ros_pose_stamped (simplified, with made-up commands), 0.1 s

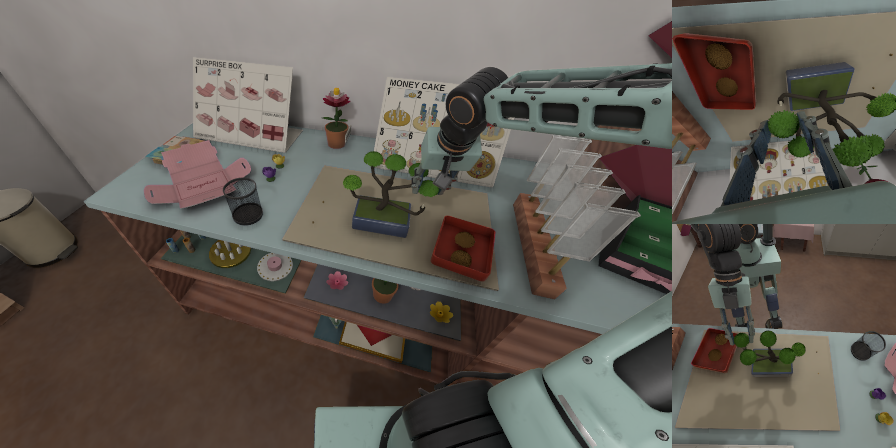R 539 -97 191, 41 -6 -91, 11 99 -2, 48. Camera 1 134 617, 70 -1 -72, -1 -100 0
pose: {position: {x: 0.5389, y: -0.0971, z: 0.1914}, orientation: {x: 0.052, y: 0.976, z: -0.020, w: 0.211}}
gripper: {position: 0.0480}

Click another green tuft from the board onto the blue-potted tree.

pose: {position: {x: 0.5389, y: -0.0981, z: 0.1694}, orientation: {x: 0.051, y: 0.976, z: -0.020, w: 0.211}}
gripper: {position: 0.0378}
